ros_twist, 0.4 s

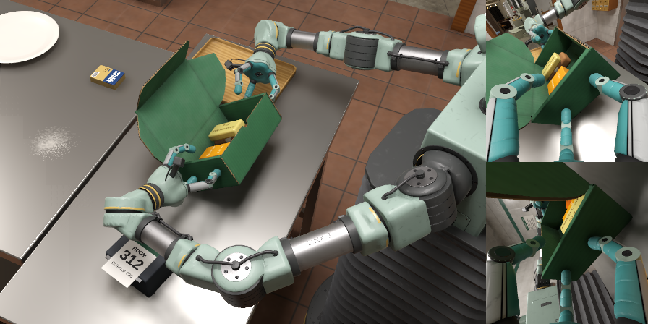R 575 51 992, -40 90 -16, -54 -37 -76, 72, tips 0 -45 147, 37 23 147, -37 20 147. L 515 320 1009, 0 -95 -31, -96 -9 26, 75, tips 0 46 147, 39 -23 146, -38 -23 147. Base. Camera -50 920 2019, 38 -52 -77, -79 -62 3

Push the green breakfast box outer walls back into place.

right_twist: {linear: {x: -0.011, y: -0.007, z: 0.002}, angular: {x: 0.01, y: -0.12, z: 0.04}}
right_gripper: {position: 0.072}
right_thumb: {thumb_x: 0.000, thumb_y: 0.000, thumb_z: 0.000}
right_index: {index_x: 0.001, index_y: 0.000, index_z: -0.003}
right_middle: {middle_x: -0.001, middle_y: 0.005, middle_z: -0.001}
left_twist: {linear: {x: -0.025, y: -0.012, z: 0.002}, angular: {x: 0.03, y: -0.14, z: 0.03}}
left_gripper: {position: 0.072}
left_thumb: {thumb_x: 0.000, thumb_y: -0.003, thumb_z: 0.001}
left_index: {index_x: 0.000, index_y: 0.000, index_z: 0.000}
left_middle: {middle_x: -0.001, middle_y: 0.003, middle_z: -0.002}
cmd_vel: {linear: {x: 0.000, y: 0.000}, angular: {z: 0.000}}
